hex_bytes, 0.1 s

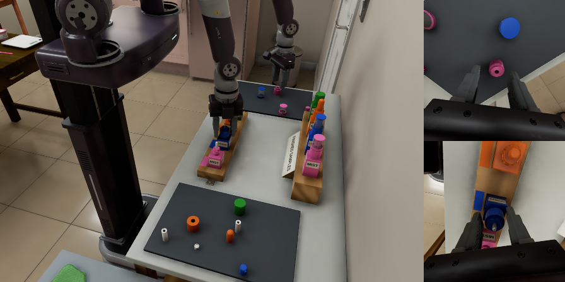R 42 567 756, -1 100 0, 99 1 11, 41. L 278 586 1124, 0 100 0, -40 0 92, 49. Base. Camera 646, 0 62 78, 100 -1 0

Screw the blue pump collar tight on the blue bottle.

8008008008017FE7008F18008008008008008007B9800800800
